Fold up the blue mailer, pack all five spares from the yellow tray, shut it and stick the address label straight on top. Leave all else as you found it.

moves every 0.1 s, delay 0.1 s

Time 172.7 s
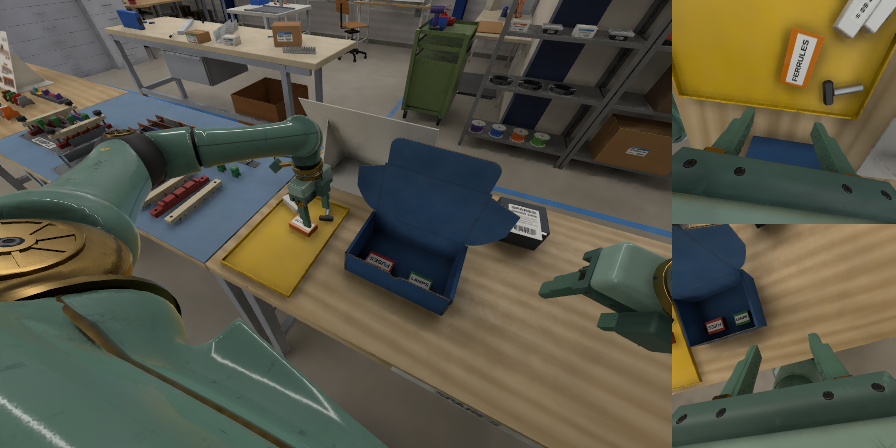C548 R576582285509593536582513445060e622528215 L484624369509599494555500584071e419560335 E536548

L473510522
L491503507
hold
hold
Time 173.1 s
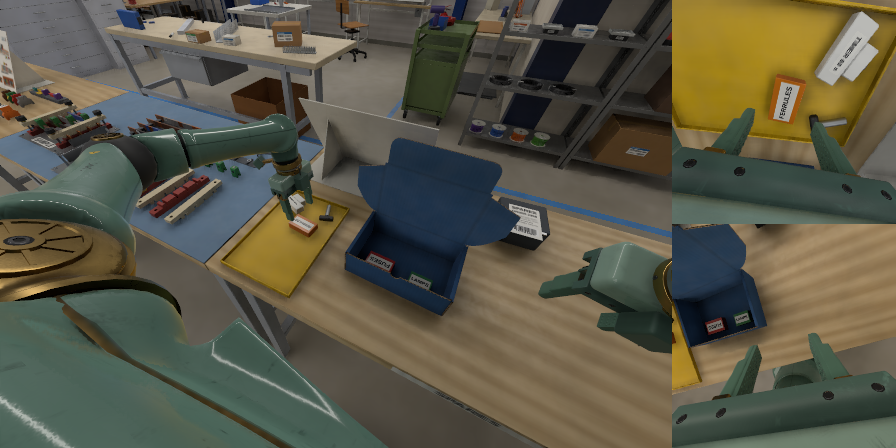C548 R576582285509593536582513445060e622528215 L475627377511599492556500583071e416560333 E536548

hold
hold
L501514499
L502528498
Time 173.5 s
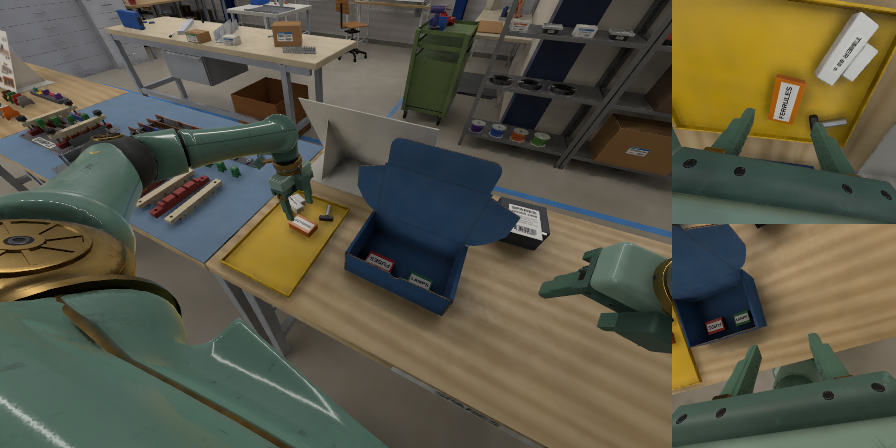C548 R576582285509593536582513445060e622528215 L475628377511599492556500583071e416560333 E536548

L501533499
L500530500
L500521499
L499511499
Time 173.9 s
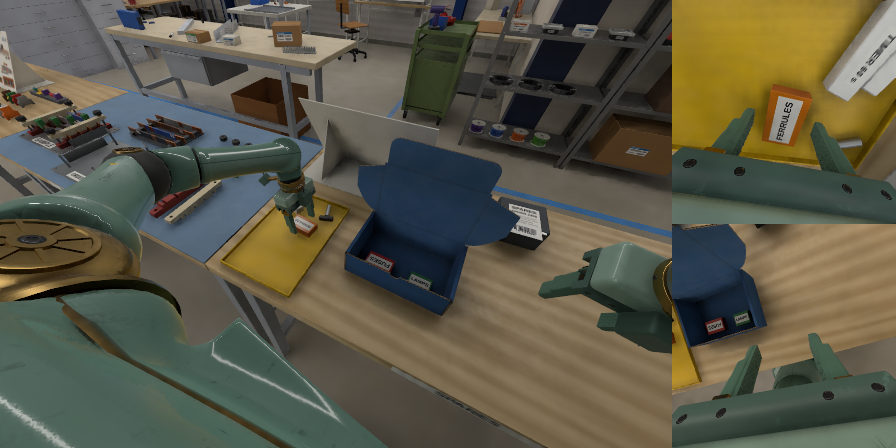C548 R576582285509593536582513445060e622528215 L475642377511599492556501583071e419566333 E536548

L500504499
hold
hold
L500499500500500500460
